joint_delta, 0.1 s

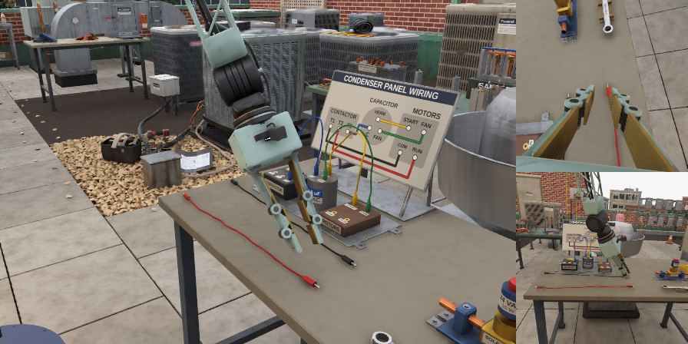R joints 45 58 100 -108 19 -15, 622 -742 89, 9 -54 -84, -95 21 -24, 32. Torso joints 256. Base. Camera 105 -1343 535, 52 77 -36, 83 -56 -1

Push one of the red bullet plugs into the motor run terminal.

R488516507441566494500 B500500500
